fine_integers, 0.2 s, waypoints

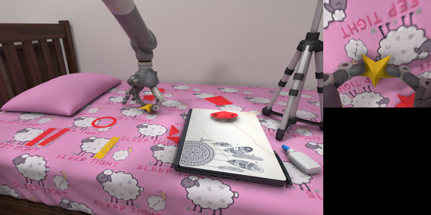R 676 352 597, 0 0 -100, -34 94 0, 41, tips 0 -36 158, 30 121 160, 0 27 160, -30 121 160. Camera 326 -361 930, 47 79 -39, 86 -52 -2
67603,35178,59741,-5426,30938,-18,4059,0,-3639,15837,3034,12057,16028,0,2750,15961,-3034,12058,16028

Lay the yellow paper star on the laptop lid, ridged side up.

67595,35193,61741,-5546,30891,8,3808,0,-3542,15773,3034,11357,16530,0,2583,15888,-3034,11357,16530
